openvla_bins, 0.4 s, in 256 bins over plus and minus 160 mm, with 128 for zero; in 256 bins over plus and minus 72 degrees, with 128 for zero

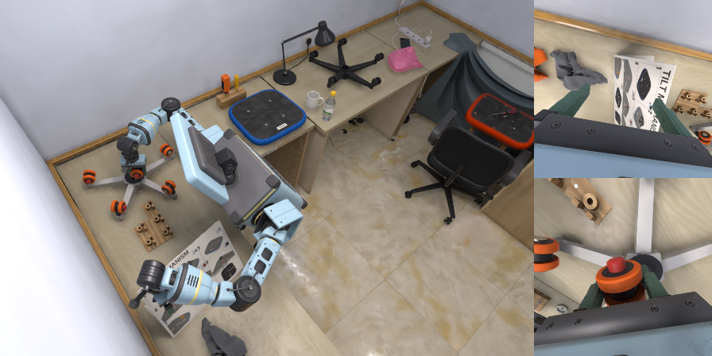R -650 -23 1776, -6 60 80, -99 5 -11, 58. L -363 414 1224, -7 59 80, -61 -66 44, 110. Base. Camera 2333, 7 -60 -80

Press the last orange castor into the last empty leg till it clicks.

81 62 173 125 158 169 111 128 128 128 128 128 128 255 128 128 128
